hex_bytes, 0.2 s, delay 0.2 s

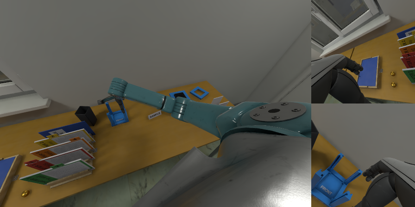R -197 484 447, 0 100 0, -32 0 95, 92, tips 15 -10 124, 19 101 126, 4 94 126. L -530 382 -19, 0 100 0, 84 0 -54, 96, tips 15 12 123, 21 -106 124, 4 -106 125. Base. Head -39 47. Camera 654, 0 73 68, 100 0 0

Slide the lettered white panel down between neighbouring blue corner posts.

8008007D98008008000A77FF83980D7FC7A48058087717FF800800800800800800000800800800800800800800800800800800800800800
